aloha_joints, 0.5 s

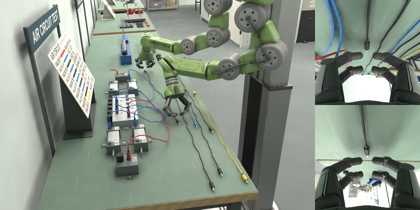R joints 45 -3 58 39 0 -81 -22, 420 -662 42, 5 -56 -82, 100 7 1, 19, tips 19 -18 130, 18 18 131, -18 18 131, -18 -18 131. L joints -40 -32 85 37 41 -155 108, 349 99 41, -8 57 -82, -99 -13 1, 19, tips 19 18 131, 18 -18 131, -18 -17 131, -18 17 131. Torso joints 759. Base. Camera 613 1318 709, -12 -89 -44, -99 15 -4
[-0.697, -0.550, 1.486, 0.646, 0.719, -2.714, 1.879, 0.15, 0.019, 0.018, 0.131, 0.018, -0.018, 0.131, -0.018, -0.017, 0.131, -0.018, 0.017, 0.131, 0.778, -0.046, 1.012, 0.689, 0.001, -1.421, -0.377, 0.15, 0.019, -0.018, 0.130, 0.018, 0.018, 0.131, -0.018, 0.018, 0.131, -0.018, -0.018, 0.131, 0.759, 0.000, 0.000, 0.000]

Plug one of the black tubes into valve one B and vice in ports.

[-0.794, -0.203, 1.338, 0.179, 0.687, -2.835, 2.111, 0.16, 0.018, 0.017, 0.130, 0.018, -0.018, 0.131, -0.018, -0.017, 0.131, -0.018, 0.017, 0.131, 0.693, -0.185, 0.886, 0.847, -0.463, -1.086, -0.252, 0.15, 0.019, -0.017, 0.130, 0.018, 0.018, 0.131, -0.018, 0.018, 0.131, -0.018, -0.018, 0.131, 0.759, 0.000, 0.000, 0.000]
